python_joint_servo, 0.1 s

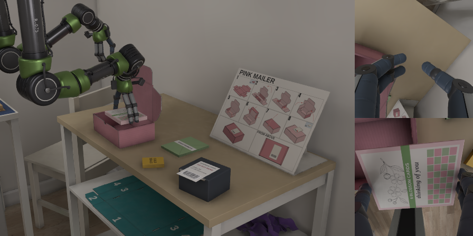R joints -8 -8 110 39 -93 105, 409 -105 932, 0 -1 -100, -2 -100 1, 126, tips 0 -79 143, 12 74 146, -12 74 146. L joints -1 -4 125 -18 -70 -154, 523 248 1062, 24 1 -97, 88 42 22, 25, tips 0 22 145, 12 -20 147, -12 -21 147. Torso joints 756. Base. Camera -299 -1475 1481, 53 77 -35, 82 -57 0
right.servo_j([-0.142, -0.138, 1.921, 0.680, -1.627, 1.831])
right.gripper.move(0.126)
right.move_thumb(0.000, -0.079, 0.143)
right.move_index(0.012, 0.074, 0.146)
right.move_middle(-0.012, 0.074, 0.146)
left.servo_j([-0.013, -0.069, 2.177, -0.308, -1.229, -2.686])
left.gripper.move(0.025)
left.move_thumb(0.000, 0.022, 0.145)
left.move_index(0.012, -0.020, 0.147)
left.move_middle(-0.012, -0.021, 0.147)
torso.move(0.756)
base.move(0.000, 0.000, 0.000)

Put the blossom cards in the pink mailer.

right.servo_j([-0.310, -0.057, 1.832, 0.658, -1.521, 1.945])
right.gripper.move(0.121)
right.move_thumb(0.000, -0.068, 0.147)
right.move_index(0.012, 0.064, 0.150)
right.move_middle(-0.012, 0.066, 0.149)
left.servo_j([-0.012, -0.070, 2.177, -0.307, -1.228, -2.686])
left.gripper.move(0.026)
left.move_index(0.012, -0.021, 0.147)
